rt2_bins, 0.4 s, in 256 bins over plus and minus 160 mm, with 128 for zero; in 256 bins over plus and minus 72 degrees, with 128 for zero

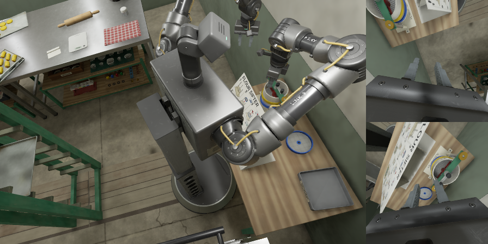R 443 -11 327, 0 0 -100, 84 54 0, 36. L 477 244 348, 1 0 -100, -70 72 0, 40. Base. Camera -109 -432 1154, 10 48 -87, 87 -46 -15

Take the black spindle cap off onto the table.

0 177 141 86 128 128 125 172 128 128 128 128 128 128 162 128 128 128
